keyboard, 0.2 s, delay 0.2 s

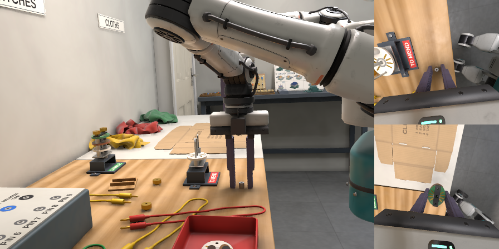R 143 142 1126, 0 100 0, 98 0 -18, 49. L 111 280 803, 0 100 0, 98 0 -21, 28. Base. Camera 294, -1 17 99, 100 6 0

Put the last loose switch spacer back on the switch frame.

R> x4 L> x28
